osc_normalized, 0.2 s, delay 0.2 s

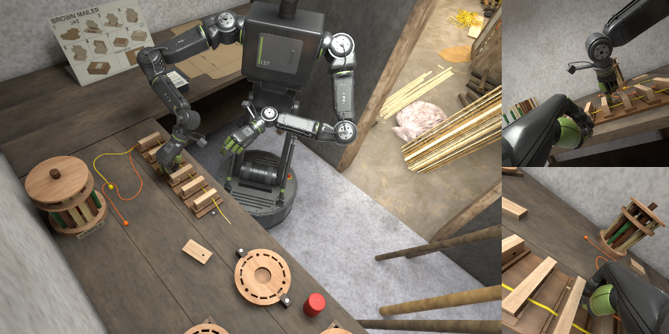R 534 -289 40, 4 6 -100, 81 -58 0, 0, tips 14 38 125, 16 54 126, 7 43 73, -10 40 65, -21 39 59. L 406 -124 77, 41 -49 -77, -76 28 -58, 0, tips 16 -41 124, 24 -50 125, 6 -50 125, -10 -41 60, -22 -40 55. Base. Camera 1202 59 1001, -63 -6 -77, -20 97 9

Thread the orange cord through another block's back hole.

[0.001, -0.002, 0.006, 0.000, 0.000, 0.000, 1.00, -0.001, -0.009, 0.000, 0.001, 0.007, 0.000, 0.000, 0.000, 0.000, 0.000, 0.000, 0.000, 0.000, 0.000, 0.000, 0.000, 0.000, 0.000, 0.000, 0.000, 0.000, 1.00, 0.000, 0.000, 0.000, 0.000, 0.000, 0.000, 0.000, 0.000, 0.000, 0.000, 0.000, 0.000, 0.000, 0.000, 0.000, 0.000, 0.000, 0.000]
